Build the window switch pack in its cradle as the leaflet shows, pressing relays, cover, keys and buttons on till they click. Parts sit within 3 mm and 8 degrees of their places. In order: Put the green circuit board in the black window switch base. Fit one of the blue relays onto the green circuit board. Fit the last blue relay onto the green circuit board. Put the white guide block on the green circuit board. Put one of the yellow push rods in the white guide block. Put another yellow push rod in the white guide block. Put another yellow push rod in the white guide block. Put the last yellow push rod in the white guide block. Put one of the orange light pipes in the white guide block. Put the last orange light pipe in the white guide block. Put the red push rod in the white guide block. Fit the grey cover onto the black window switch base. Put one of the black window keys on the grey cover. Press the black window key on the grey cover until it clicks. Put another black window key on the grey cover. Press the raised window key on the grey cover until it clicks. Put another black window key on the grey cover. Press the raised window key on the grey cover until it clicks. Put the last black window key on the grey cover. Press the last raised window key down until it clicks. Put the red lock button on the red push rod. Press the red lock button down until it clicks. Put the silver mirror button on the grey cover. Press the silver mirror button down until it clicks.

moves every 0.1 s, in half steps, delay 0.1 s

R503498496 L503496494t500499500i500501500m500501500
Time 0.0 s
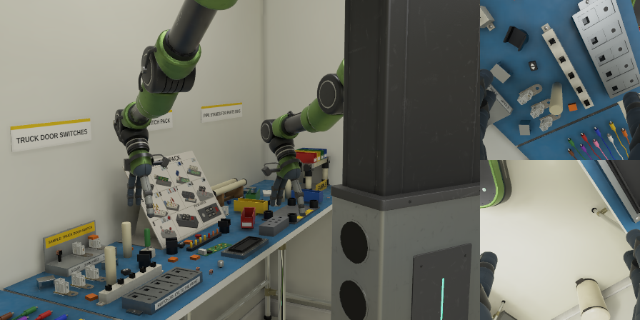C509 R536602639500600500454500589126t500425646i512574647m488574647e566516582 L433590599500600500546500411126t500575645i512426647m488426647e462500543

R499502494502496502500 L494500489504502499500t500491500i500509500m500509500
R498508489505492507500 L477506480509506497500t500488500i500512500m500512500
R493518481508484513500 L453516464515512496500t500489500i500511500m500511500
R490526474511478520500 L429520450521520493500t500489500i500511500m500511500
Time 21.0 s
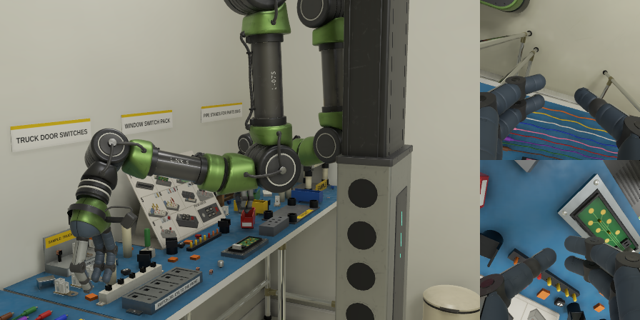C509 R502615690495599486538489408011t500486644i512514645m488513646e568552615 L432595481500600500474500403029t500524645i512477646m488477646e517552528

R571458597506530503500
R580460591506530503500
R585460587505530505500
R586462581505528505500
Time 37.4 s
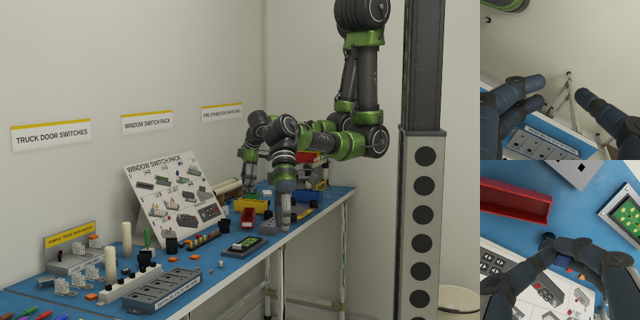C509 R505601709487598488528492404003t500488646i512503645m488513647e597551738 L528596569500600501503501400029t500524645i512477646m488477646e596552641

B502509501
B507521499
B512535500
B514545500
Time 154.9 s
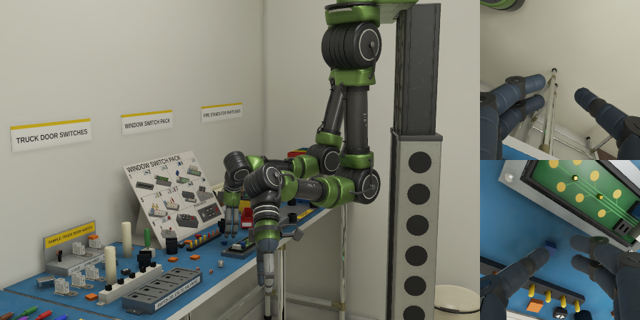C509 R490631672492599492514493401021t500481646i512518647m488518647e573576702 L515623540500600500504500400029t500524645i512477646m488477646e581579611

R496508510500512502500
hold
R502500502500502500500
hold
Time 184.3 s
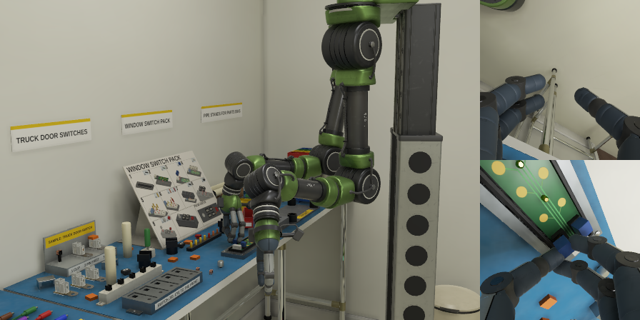C509 R494632655507590456551459424000t500495642i512517647m488498642e576577705 L515623540500600500504500400029t500524645i512477646m488477646e581579611

R508518499
R508520499
R508522499
hold
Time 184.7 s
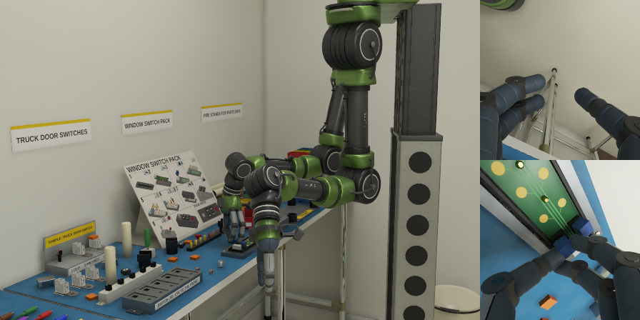C509 R494632655506590456551459424000t500496642i512517647m488498642e576577705 L515623540500600500504500400029t500524645i512477646m488477646e581579611

R510522502
hold
hold
hold
R508516501
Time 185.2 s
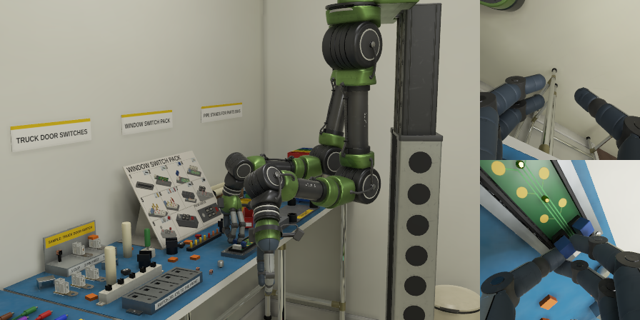C509 R494633655506589456551459425000t500496642i512517647m488499642e576577705 L515623540500600500504500400029t500524645i512477646m488477646e581579611

R506512501
R506506501
R504502501
R504498501
R502496500
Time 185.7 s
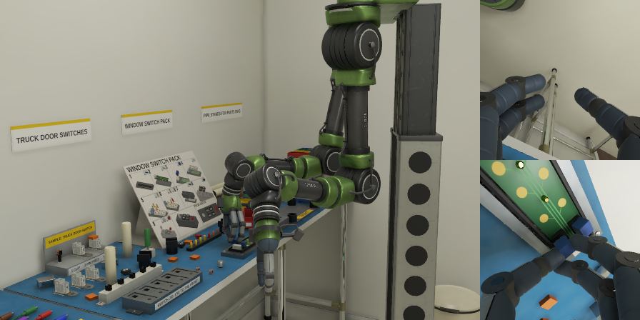C509 R494632655507590456551459424000t500496642i512517647m488499642e576577705 L515623540500600500504500400029t500524645i512477646m488477646e581579610

hold
R502496502
R502494502
Rt500523486
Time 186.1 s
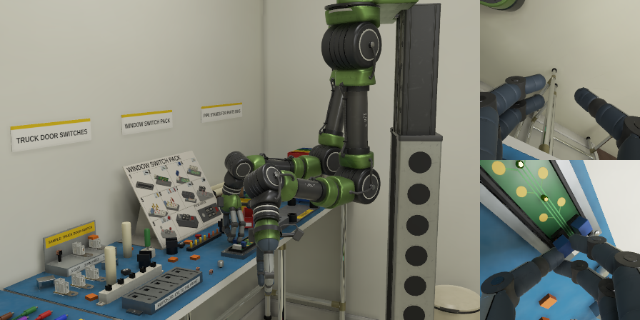C509 R494632655507590456551459424000t500495643i512517648m488498642e576577705 L515623540500600500504500400029t500524645i512477646m488477646e581579611

hold
R502498500
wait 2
R502500500492500488500
R502500498486502477500
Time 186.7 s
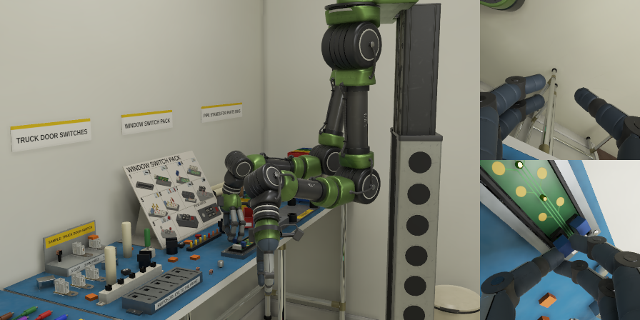C509 R494631655507590456551459424000t500496643i512517648m488498642e576577705 L515623540500600500504500400029t500524645i512477646m488477646e581579611

R500500500488502478500
R500500500
R502502500
R504504501
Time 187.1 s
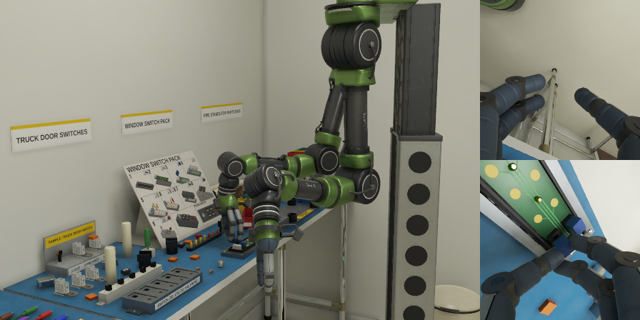C509 R494631655516585451545449427000t500496643i512517648m488498642e572576704 L514623540500600500504500400029t500524645i512477646m488477646e581579611

R504504501
R504508501
R504510501
R506510501
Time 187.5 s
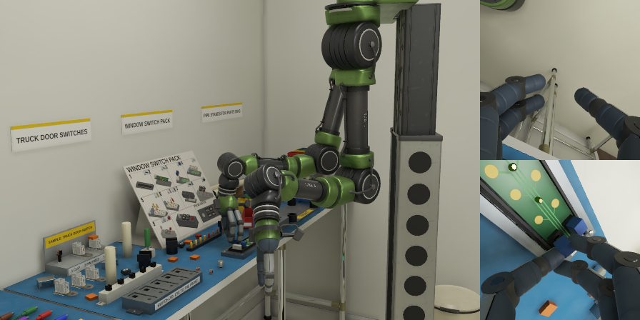C509 R494632655516585451545449427000t500496643i512517648m488498642e572576704 L515623540500600500504500400029t500524645i512477646m488477646e581579611

hold
hold
hold
hold
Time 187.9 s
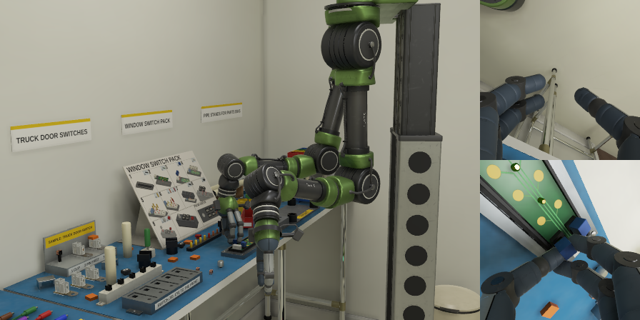C509 R494633655516585451545449427000t500496643i512517648m488498642e572576704 L514623540500600500504500400029t500524645i512477646m488477646e581579611

hold
hold
hold
hold
hold
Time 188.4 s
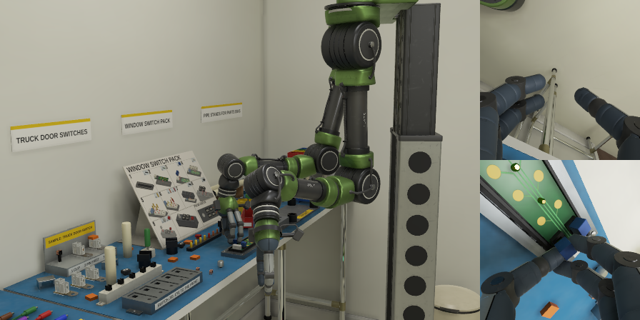C509 R494633655516585451545449427000t500496643i512517648m488498642e572576704 L515623540500600500504500400029t500524645i512477646m488477646e581579611

hold
hold
hold
hold
